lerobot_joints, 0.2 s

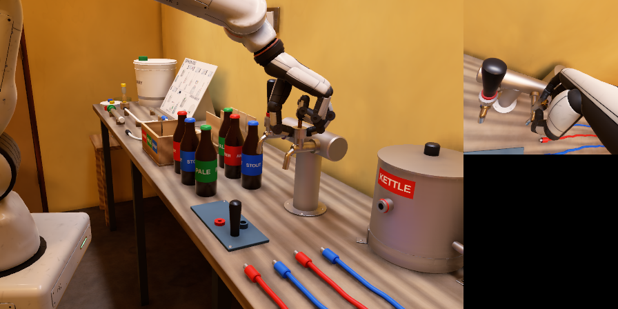R joints -18 8 100 -27 43 16, 662 174 216, 1 1 -100, 100 1 1, 13, tips 24 42 154, 25 88 156, 9 64 89, -14 61 79, -31 60 72. Torso joints 412. Base. Camera 449 -704 467, 7 95 -31, 100 -6 1
{"j1.pos": -17.6, "j2.pos": 7.9, "j3.pos": 100.2, "j4.pos": -27.4, "j5.pos": 42.7, "j6.pos": 16.3, "grip.pos": 10, "thumb_x.pos": 24.0, "thumb_y.pos": 41.6, "thumb_z.pos": 154.3, "index_x.pos": 24.9, "index_y.pos": 88.0, "index_z.pos": 156.2, "middle_x.pos": 8.8, "middle_y.pos": 63.7, "middle_z.pos": 89.3, "ring_x.pos": -14.3, "ring_y.pos": 61.1, "ring_z.pos": 79.2, "little_x.pos": -31.2, "little_y.pos": 59.6, "little_z.pos": 71.9, "t1.pos": 412.0, "forward.pos": 0.0, "left.pos": 0.0, "turn_left.pos": 0.0}

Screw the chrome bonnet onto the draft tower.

{"j1.pos": -21.7, "j2.pos": 9.6, "j3.pos": 98.2, "j4.pos": -44.1, "j5.pos": 52.4, "j6.pos": 38.8, "grip.pos": 0, "thumb_x.pos": 25.2, "thumb_y.pos": 52.1, "thumb_z.pos": 150.0, "index_x.pos": 27.0, "index_y.pos": 78.2, "index_z.pos": 151.8, "middle_x.pos": 8.8, "middle_y.pos": 63.8, "middle_z.pos": 89.3, "ring_x.pos": -14.5, "ring_y.pos": 61.5, "ring_z.pos": 78.9, "little_x.pos": -30.5, "little_y.pos": 59.6, "little_z.pos": 71.9, "t1.pos": 411.9, "forward.pos": -0.2, "left.pos": 0.0, "turn_left.pos": 0.0}
